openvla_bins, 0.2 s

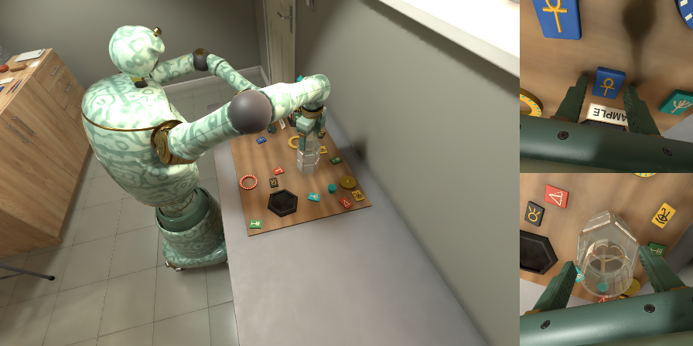R 180 -119 861, 10 62 78, 65 -63 43, 78. L 58 -220 1142, 40 50 77, -26 -74 62, 45. Base. Camera 787, -11 -62 -78

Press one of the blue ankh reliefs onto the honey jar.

128 128 128 128 128 128 181 128 128 128 128 128 128 104 128 128 128
